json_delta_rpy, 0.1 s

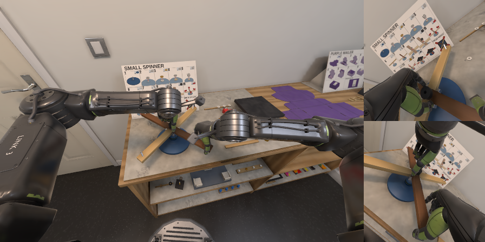R 412 -59 100, 0 0 -100, 92 38 1, 50, tips 15 2 125, 15 91 126, 6 44 74, -10 40 66, -21 39 60. L 485 69 125, 0 -2 -100, -95 -31 0, 26, tips 15 -18 124, 15 -76 125, 6 -43 74, -10 -40 66, -22 -39 59. Base. Head 3 44. Camera 105 4 514, 72 4 -69, 5 -100 0

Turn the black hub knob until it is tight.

{"left": {"rotation": {"roll": 0.1, "pitch": 0.1, "yaw": 10.4}}}
